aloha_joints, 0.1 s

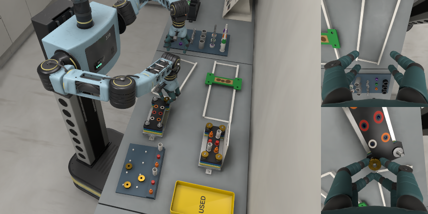R joints 92 -4 -103 85 93 -77 -82, 379 103 79, 0 0 -100, -99 16 0, 17, tips 18 -16 129, 19 17 131, -19 3 126, -19 -6 126. L joints 111 104 -103 140 -87 99 -128, 295 354 171, 0 0 -100, -96 -27 0, 67, tips 19 41 131, 19 -41 131, -19 -41 131, -19 41 131. Torso joints 725. Base. Camera 799 -768 1115, -31 58 -75, 88 47 1
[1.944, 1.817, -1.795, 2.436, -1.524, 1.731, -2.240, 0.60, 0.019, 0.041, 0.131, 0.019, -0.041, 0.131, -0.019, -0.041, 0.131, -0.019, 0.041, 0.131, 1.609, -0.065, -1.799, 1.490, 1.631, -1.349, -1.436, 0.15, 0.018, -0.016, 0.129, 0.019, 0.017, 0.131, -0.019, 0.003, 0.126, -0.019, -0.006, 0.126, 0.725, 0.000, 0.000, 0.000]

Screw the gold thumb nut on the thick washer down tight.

[1.944, 1.819, -1.796, 2.433, -1.525, 1.730, -2.244, 0.61, 0.019, 0.041, 0.131, 0.019, -0.043, 0.131, -0.019, -0.041, 0.131, -0.019, 0.042, 0.131, 1.606, -0.071, -1.798, 1.478, 1.634, -1.352, -1.458, 0.01, 0.018, 0.015, 0.112, 0.018, -0.029, 0.094, -0.019, -0.027, 0.101, -0.019, 0.026, 0.102, 0.725, 0.000, 0.000, 0.000]
